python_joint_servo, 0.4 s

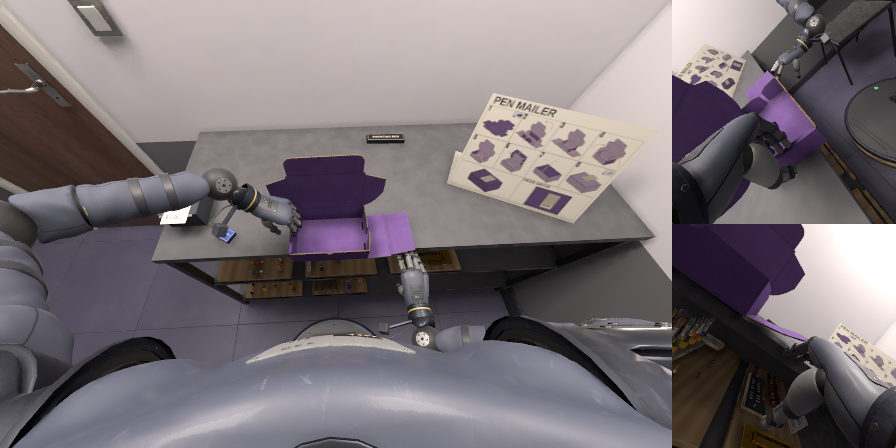R joints 7 50 -89 103 -74 -80 125, 332 -219 765, 67 -2 -74, 74 -2 67, 96, tips 15 -12 123, 21 102 125, 4 106 126, -13 106 122, -28 103 103. L joints 72 51 -101 104 105 -42 -59, 425 128 884, 2 -2 -100, 11 99 -2, 25, tips 15 -26 125, 21 -67 125, 4 -66 125, -12 -68 121, -27 -69 110. Torso joints 766. Base. Head -3 60. Camera 113 -4 1460, 50 -3 -87, -5 -100 0
right.servo_j([0.120, 0.870, -1.557, 1.801, -1.294, -1.395, 2.180])
right.gripper.move(0.096)
right.move_thumb(0.015, -0.012, 0.123)
right.move_index(0.021, 0.102, 0.125)
right.move_middle(0.004, 0.106, 0.126)
right.move_ring(-0.013, 0.106, 0.122)
right.move_little(-0.028, 0.103, 0.103)
left.servo_j([1.249, 0.889, -1.758, 1.819, 1.841, -0.735, -1.026])
left.gripper.move(0.025)
left.move_thumb(0.015, -0.026, 0.125)
left.move_index(0.021, -0.067, 0.125)
left.move_middle(0.004, -0.066, 0.125)
left.move_ring(-0.012, -0.068, 0.121)
left.move_little(-0.027, -0.069, 0.110)
torso.move(0.766)
base.move(0.000, 0.000, 0.000)
head.move(-0.052, 1.053)

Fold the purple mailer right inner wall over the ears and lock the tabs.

right.servo_j([0.179, 1.049, -1.554, 2.099, -1.147, -1.326, 2.030])
right.gripper.move(0.091)
right.move_thumb(0.015, -0.005, 0.125)
right.move_middle(0.004, 0.102, 0.125)
right.move_ring(-0.013, 0.101, 0.122)
right.move_little(-0.028, 0.101, 0.104)
left.servo_j([1.240, 0.871, -1.770, 1.792, 1.835, -0.742, -1.030])
left.gripper.move(0.032)
left.move_thumb(0.015, -0.027, 0.125)
left.move_index(0.021, -0.059, 0.123)
left.move_middle(0.002, -0.088, 0.130)
torso.move(0.764)
head.move(-0.053, 1.052)
